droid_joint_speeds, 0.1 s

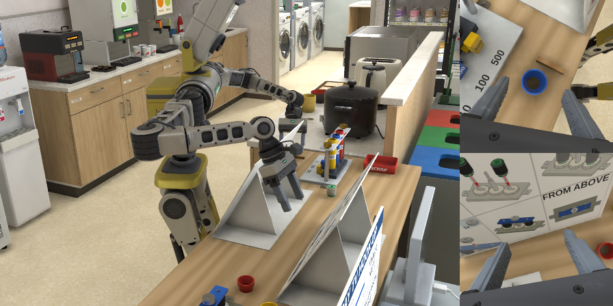R joints 92 104 -88 119 -106 74 43, 364 -498 198, 39 -18 -90, -43 -90 0, 71. L joints 55 64 -71 112 -79 63 -59, 373 172 81, -6 -57 -82, -99 10 1, 71. Torso joints 466. Base. Camera 334 -1671 804, -10 92 -37, 99 10 -4

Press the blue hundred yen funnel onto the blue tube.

[-0.16, 0.68, -0.26, 0.07, -0.33, -0.71, -0.04, 0.36, 0.00, 0.00, 0.00, 0.00, 0.00, 0.00, 0.00, 0.36, 0.000, 0.000, 0.000, 0.00]
